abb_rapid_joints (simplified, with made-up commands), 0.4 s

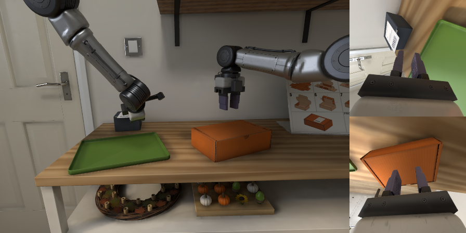R joints -1 -8 -38 96 -8 -100 15, 317 39 146, 0 0 -100, 38 -92 0, 36. L joints 36 58 -109 99 -36 -64 52, 362 397 110, 80 20 -56, -51 -25 -82, 22. Torso joints 682. Base. Camera -381 241 288, 97 0 -25, -1 -100 -3
T_ROB_R: MoveAbsJ [-0.9,-8.5,-38.2,95.7,-7.7,-100.2,14.6], v10, fine, tool0;
T_ROB_R: g_MoveTo 36.0;
T_ROB_L: MoveAbsJ [36.0,58.5,-109.3,98.5,-36.0,-64.1,52.0], v10, fine, tool0;
T_ROB_L: g_MoveTo 22.0;
Set_torso [681.8];
Set_base [0.0,0.0,0.0];

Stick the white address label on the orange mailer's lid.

T_ROB_R: MoveAbsJ [-0.9,-8.5,-38.2,95.9,-7.7,-100.3,14.6], v10, fine, tool0;
T_ROB_L: MoveAbsJ [34.2,53.8,-110.9,76.9,-59.5,-63.7,65.5], v300, fine, tool0;
Set_torso [680.9];
Set_base [0.0,-0.1,0.0];
